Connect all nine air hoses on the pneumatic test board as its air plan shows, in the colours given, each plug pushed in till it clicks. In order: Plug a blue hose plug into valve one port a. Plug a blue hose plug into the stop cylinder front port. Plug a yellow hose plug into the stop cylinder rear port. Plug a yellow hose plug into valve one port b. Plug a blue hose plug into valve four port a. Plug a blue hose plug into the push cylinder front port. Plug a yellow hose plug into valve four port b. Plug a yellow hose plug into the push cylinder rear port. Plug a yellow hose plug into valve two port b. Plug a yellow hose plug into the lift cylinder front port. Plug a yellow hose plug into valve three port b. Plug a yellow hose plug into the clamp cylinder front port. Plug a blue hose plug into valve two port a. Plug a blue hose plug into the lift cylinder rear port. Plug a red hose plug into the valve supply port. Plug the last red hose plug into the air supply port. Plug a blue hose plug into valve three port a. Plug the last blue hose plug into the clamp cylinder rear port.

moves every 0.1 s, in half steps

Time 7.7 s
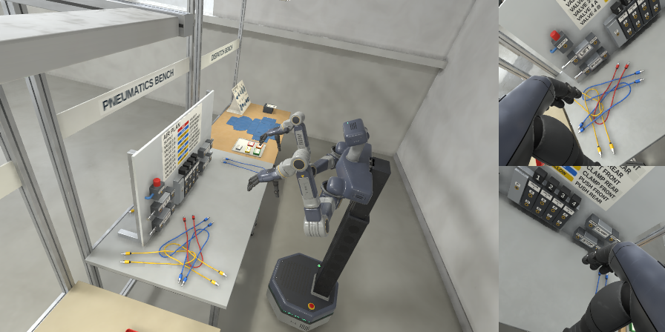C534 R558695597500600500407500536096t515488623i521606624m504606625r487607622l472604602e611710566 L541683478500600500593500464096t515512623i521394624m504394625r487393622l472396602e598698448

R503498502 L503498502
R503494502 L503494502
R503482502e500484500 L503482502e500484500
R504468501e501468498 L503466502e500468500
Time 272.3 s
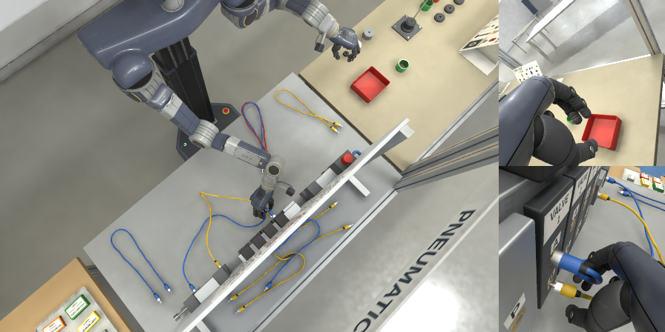C576 R517816277523592469426496433027t515526624i524569625m506567625r490541566l478539560e455773347 L591756419520598496404521518027t515474624i523432625m506432625r490460566l478461560e534754489

Rt500505500i500496500m500495500
Rt500505500m500495500
R496498502t500504500i500496500m500495500
Rt500504500i500496500m500495500
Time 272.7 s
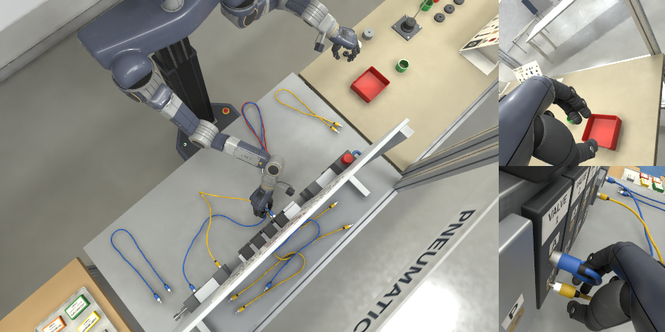C576 R517816278523592469426496433017t515532624i523566625m506561625r490541566l478539560e455773347 L591756419520598496404521518027t515474624i523432625m506432625r490460566l478461560e534754489

Rt500504500i500495500m500495500
Rt499504500i500495500m500494500
Rt499505500i500495500m500494500
Rt499500500i500494500m500494500
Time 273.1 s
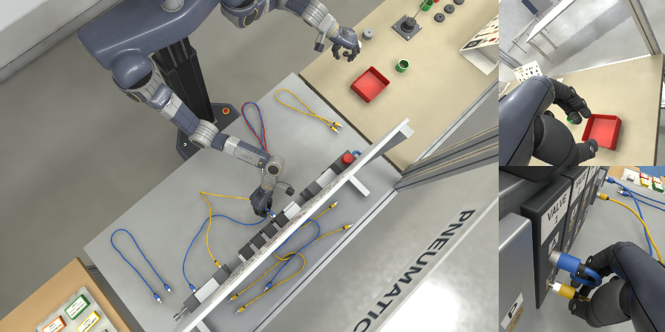C576 R517816278523592469426496433007t514535625i524561626m507555626r490541566l478539560e455774347 L591756419520598496404521518027t515474624i523432625m506432625r490460566l478461560e534754489

Ri500494500m500493500
Rt501500499i500493499m500493499
Rt501508498i500496499m499496498
Rt502519495i499493497m499493495r500500498l501500498
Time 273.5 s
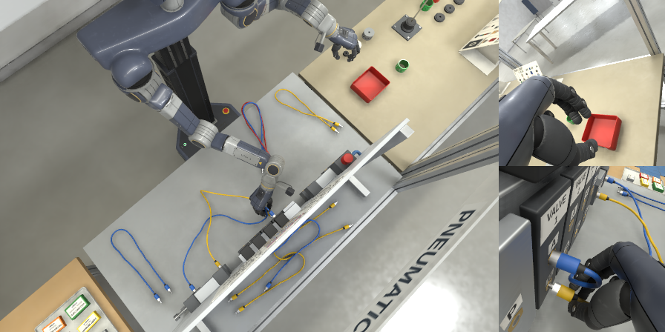C576 R516816278523592469426496433006t514533625i524557626m507551626r490541566l478539560e455774347 L591756419520598496404521518027t515474624i523432625m506432625r490460566l478461560e534754489

Rt503527490i498489495m498489493r500500497
Rt504530488i497486494m498486492l501500497
Rt504530487r500500497
Rt505533484i496484493m499483490r500500497l501500497
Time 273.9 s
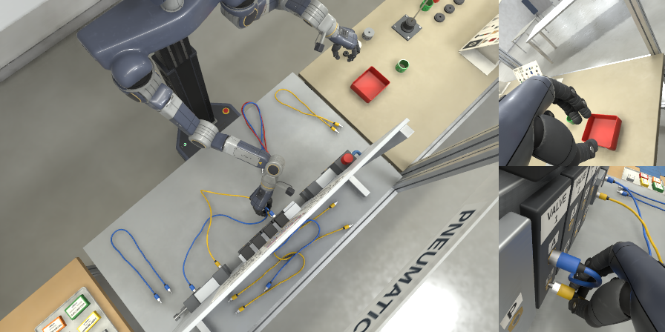C576 R516816278523592469426496433004t515536625i524557625m509552626r490541562l479539557e455774347 L591756419520598496404521518027t515474624i523432625m506432625r490460566l478461560e534754489

R500498498t504535483i496483493
R504498496r500500497l500500498
R506496492l500500498
R510496488t505534484r500501497l500500498
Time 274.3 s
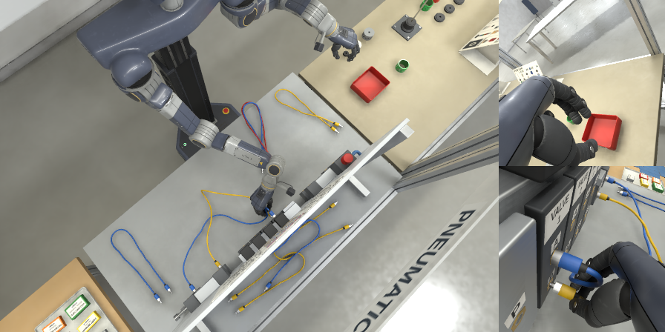C576 R517816278523592469426496433003t514536625i523557626m507552626r490540559l479539554e455773347 L591756420521598496404521518027t515474624i523432625m506432625r490460566l478461560e534754489

R516496482l500501498
R520498476r500501498
R522496476
Rr500501499l500501499
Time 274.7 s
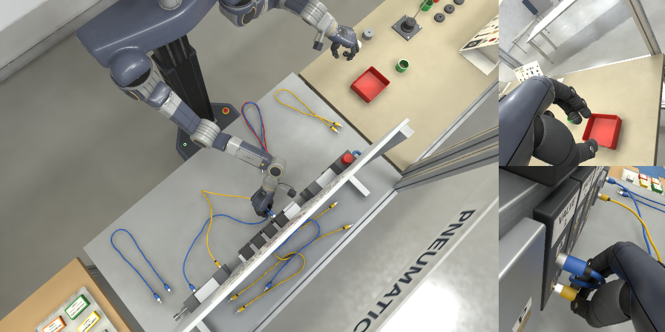C576 R518815276522593469425496434002t512536624i523556625m507551625r490541557l479540552e458770346 L590755420521598496404521518027t515474624i523432625m506432625r490460566l478461560e534754489

hold
hold
Rr499501499l500501499
hold
